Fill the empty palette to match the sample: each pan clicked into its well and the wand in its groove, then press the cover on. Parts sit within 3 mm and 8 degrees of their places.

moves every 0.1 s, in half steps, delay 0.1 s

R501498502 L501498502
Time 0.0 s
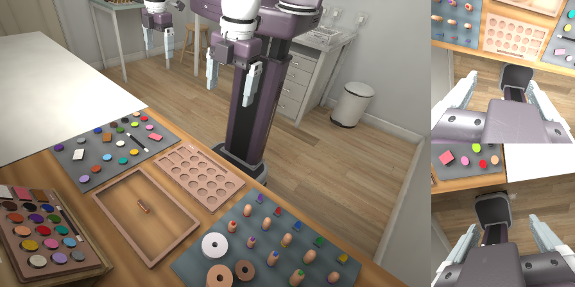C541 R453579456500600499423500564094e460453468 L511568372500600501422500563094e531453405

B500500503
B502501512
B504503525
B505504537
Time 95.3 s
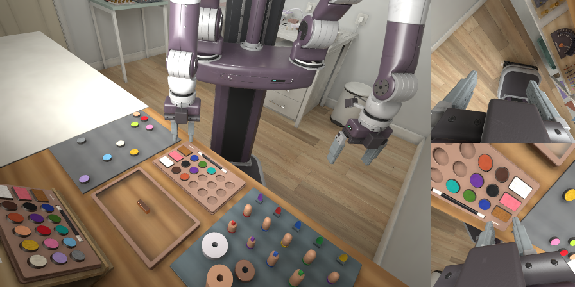C541 R480616388500600499400500497035e484494414 L602613372500600501400500495094e595498410

R422496576
R422500576
R422504576
R422508576
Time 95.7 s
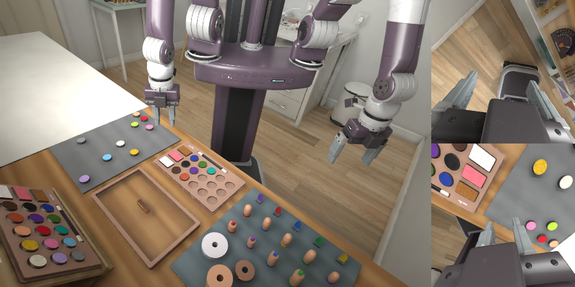C541 R463615404500600499400500497035e473491423 L602613372500600501400500495094e595498410

R422510574500500500500
R424512572
R437516560
R456520545
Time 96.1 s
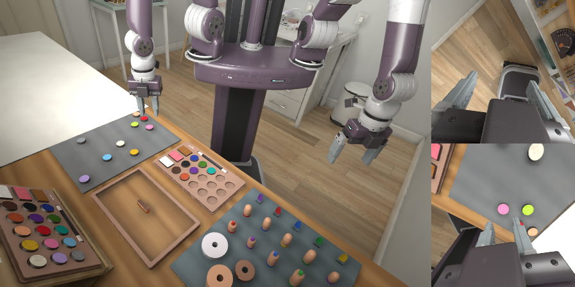C541 R447617419501600499400501496035e460492431 L602613372500600501400500495094e595498410

R475514524
R490504510
hold
hold
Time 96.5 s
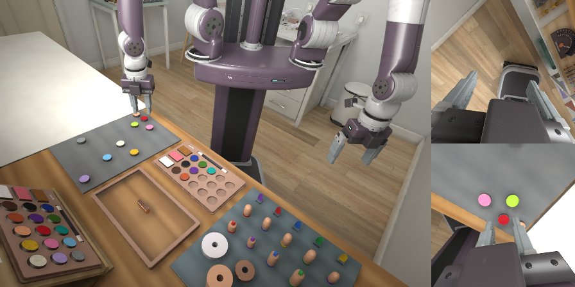C541 R441620424501600500400501497035e454495434 L602613372500600501400500495094e595498410

R502520502
R502538502e480534484
R502538502e488534490 Le500504502
R500524502e496524497 Le500502500
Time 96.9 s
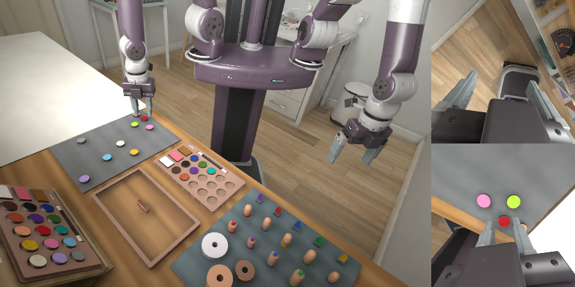C541 R441624425500600500400500497035e452498432 L602613372500600501400500495094e595498410

R500510502500500502500
hold
hold
hold
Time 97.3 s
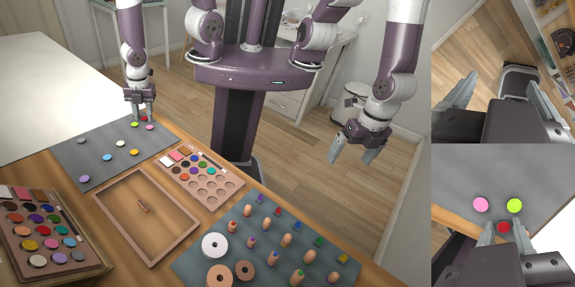C541 R441627425500600500400500497035e451502432 L602613372500600501400500495094e595498410

R502498502500500500465
hold
hold
hold
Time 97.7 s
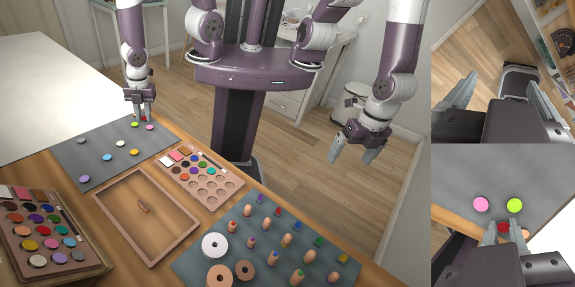C541 R441627425500600500400500497024e451501432 L602613372500600501400500495094e595498410

R500494502
R500484502
R507474495
R517468485
R531466465
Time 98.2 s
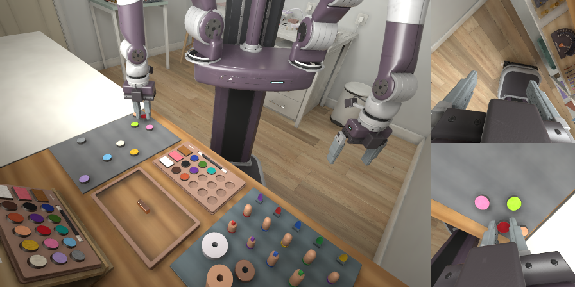C541 R441625425500600500400500497024e453499433 L602613372500600501400500495094e595498410

R551470444
R565476428
R573480421
R573482419
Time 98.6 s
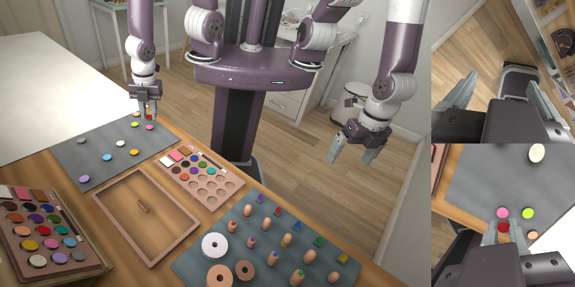C541 R451619414499600500400499497024e464494428 L602613372500600501400500495094e595498410

R573486419498500498500
R573490419
R573492419
R571496419
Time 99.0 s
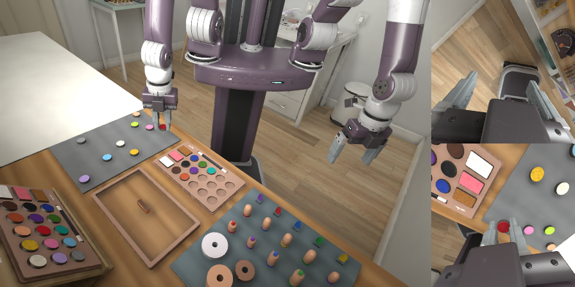C541 R466616397499600501400499497024e476494420 L602613372500600501400500495094e595498410

R571500419
R573504419
R573506419
R571508419
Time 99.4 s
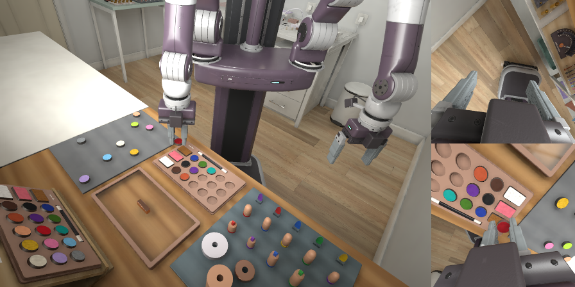C541 R481616380499600501400499497024e485497412 L602613372500600501400500495094e595498410

R571510419498500500500
R563516430
R550520446
R533516465
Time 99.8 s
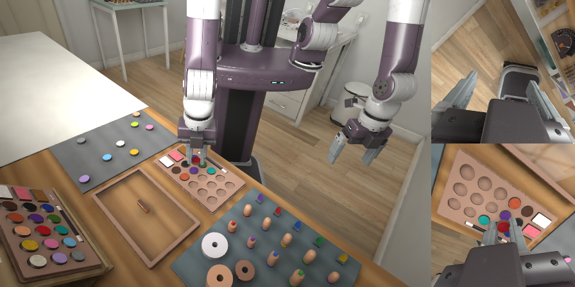C541 R493618366499600501400499497024e494503403 L602613372500600501400500495094e595498410

R513508484
hold
hold
hold
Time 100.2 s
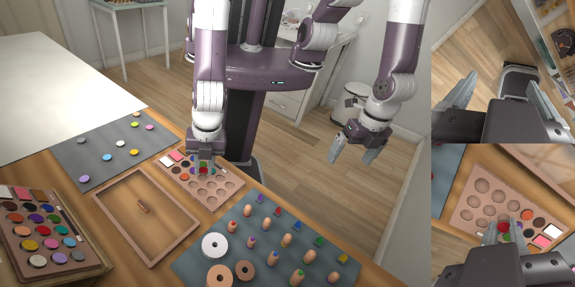C541 R499620359499600500400499497024e496507400 L602613372500600501400500495094e595498410

hold
R500516502
R500532502
R500534502
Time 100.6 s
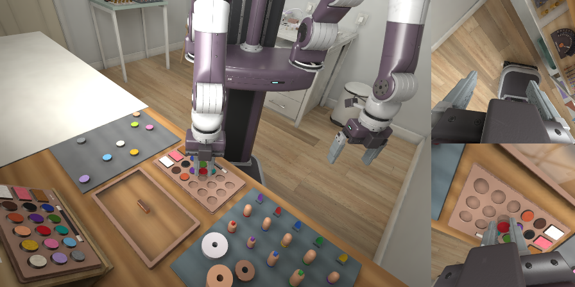C541 R499623359500600500400500497024e496507399 L602613372500600501400500495094e595498410

R500522502
R500514502
R500512502
hold
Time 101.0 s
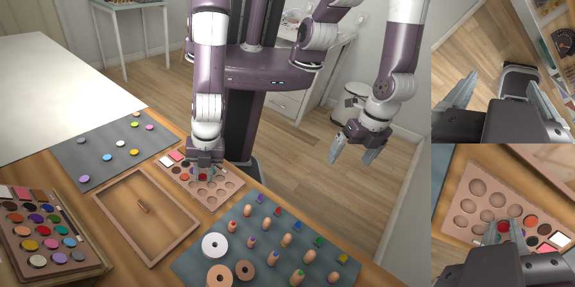C541 R499628359500600500400500497024e496511397 L602613372500600501400500495094e595498410

hold
hold
R502500502500500500515
R502498502498500500511
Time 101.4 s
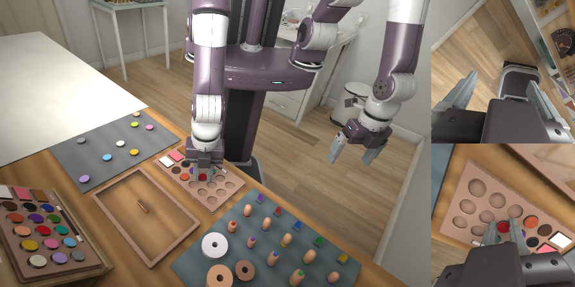C541 R499628359499600500400499497024e496512397 L602613372500600501400500495094e595498410

R502496502
R500494500
R500488502
R497480504
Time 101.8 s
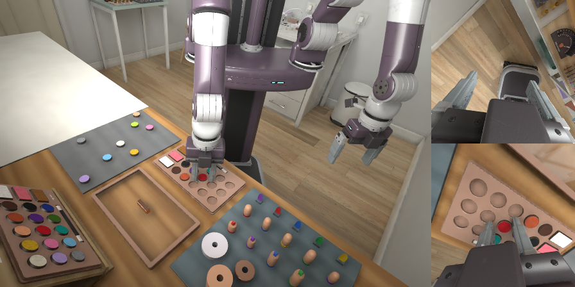C541 R499628359500600500400499497035e496512397 L602613372500600501400500495094e595498410

R490470512
R477466524
R457468547
R440472567
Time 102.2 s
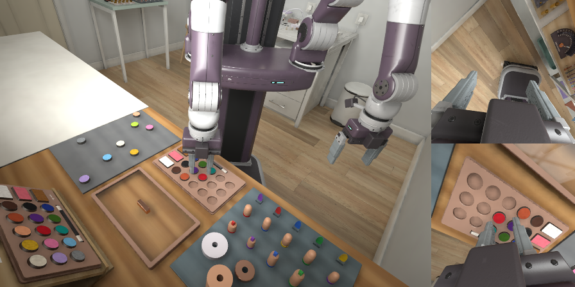C541 R496622363500600499400500497035e495507400 L602613372500600501400500495094e595498410

R430476577
R429478579502500500500
R429482579
R429486581
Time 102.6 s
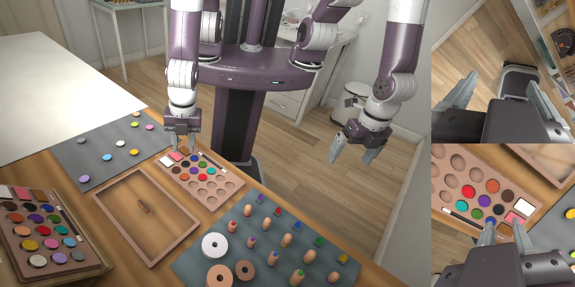C541 R482617378500600499400500497035e486499409 L602613372500600501400500495094e595498410

R427488581502500500500
R427492581
R427494581
R429496579
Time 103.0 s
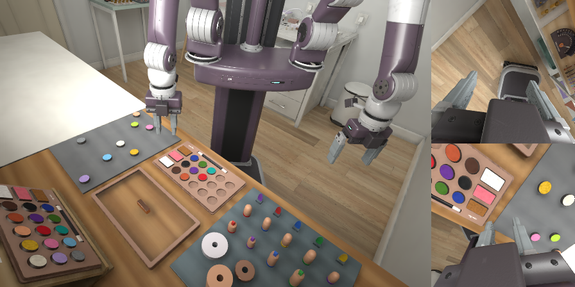C541 R466615394501600499400501496035e477494419 L602613372500600501400500495094e595498410

R429500579
R427504581
R427506581
R427506581
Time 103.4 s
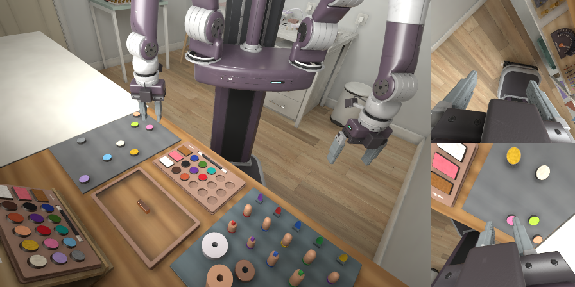C541 R451615410500600499400500497035e467492427 L602613372500600501400500495094e595498410

R427510581
R427512579
R444516563502500500500
R459516546
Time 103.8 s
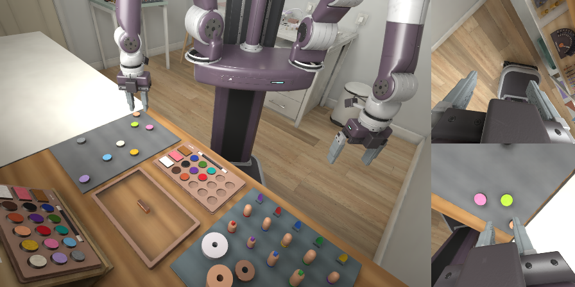C541 R437618426500600499400500497035e456494437 L602613372500600501400500495094e595498410

R477512526
hold
hold
R502498502
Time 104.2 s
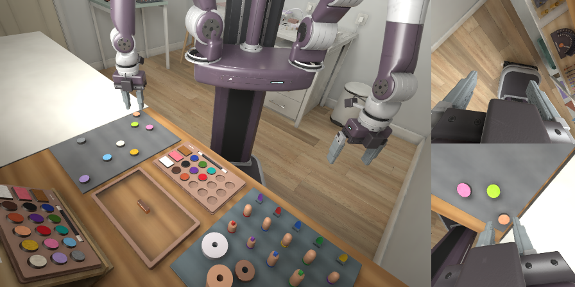C541 R433620430500600500400500497035e451496440 L602613372500600501400500495094e595498410

hold
hold
R500518502
R500538502
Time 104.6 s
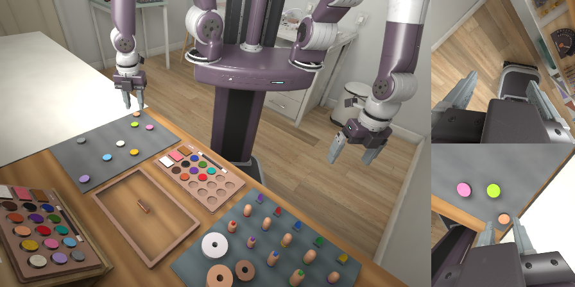C541 R433620430500600500400500497035e451496440 L602613372500600501400500495094e595498410

R500538500
R500524500
R502510502
hold
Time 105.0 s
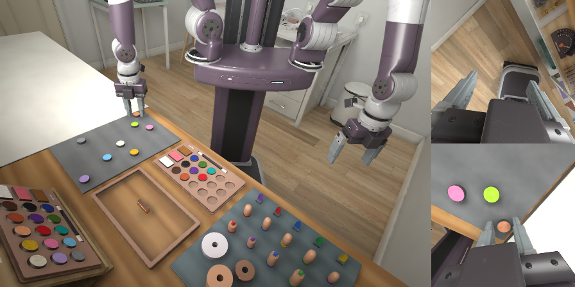C541 R433627430501600500400501497035e446502437 L602613372500600501400500495094e595498410

hold
hold
R500498500500500502465
hold
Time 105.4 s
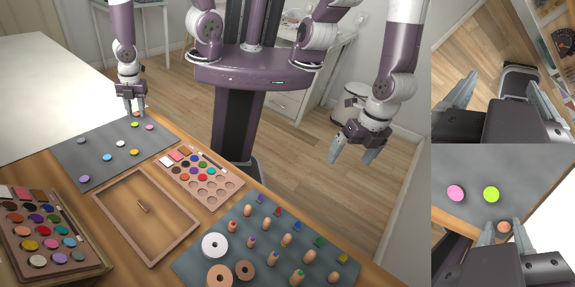C541 R433627430500600500400500497035e446502437 L602613372500600501400500495094e595498410

hold
hold
R502494502
R502484502
R505476497
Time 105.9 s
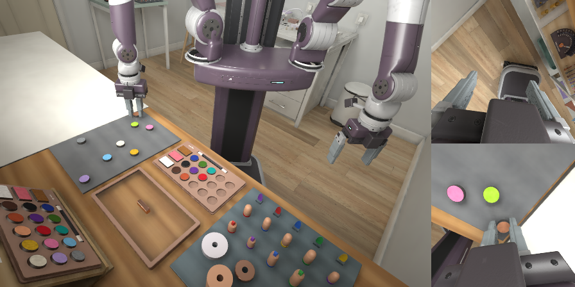C541 R433627430499600500400499497024e447502437 L602613372500600501400500495094e595498410

R513470484
R531470465
R549472440
R562476424
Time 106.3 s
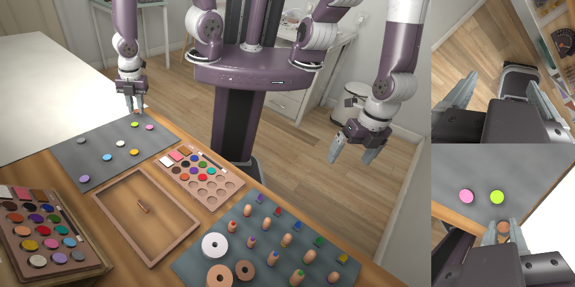C541 R435622427499600500400499497024e452497436 L602613372500600501400500495094e595498410

R565480418498500498500
R568482414
R568486416
R568488416
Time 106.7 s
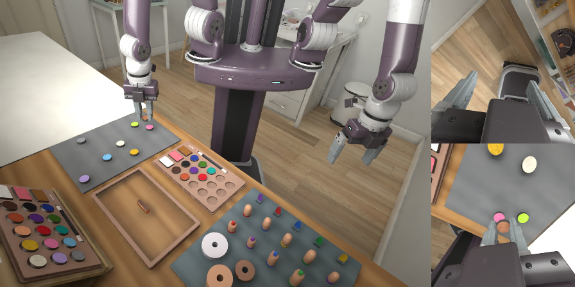C541 R447618412499600501400499497024e464494427 L602613372500600501400500495094e595498410

R568490414
R568494414
R568496414
R568500414
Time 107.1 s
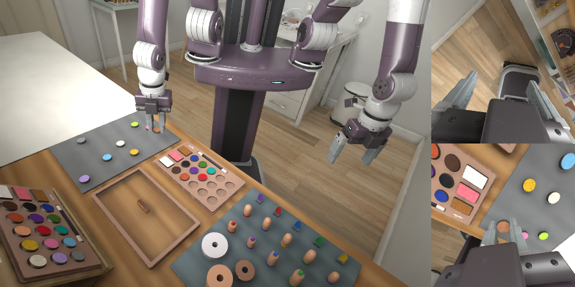C541 R462615392499600501400499497024e474495418 L602613372500600501400500495094e595498410

R568502416
R568504416
R566506414
R566510414
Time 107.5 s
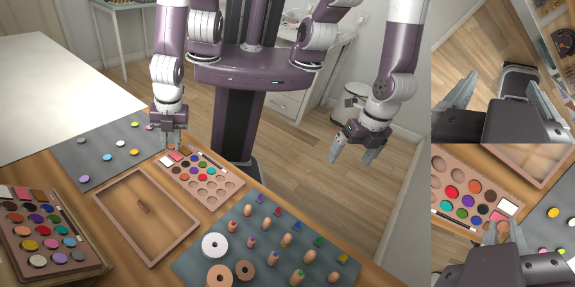C541 R476616375499600500400499497024e482498409 L602613372500600501400500495094e595498410

R566512414498500500500
R560514425
R547518443
R529514464
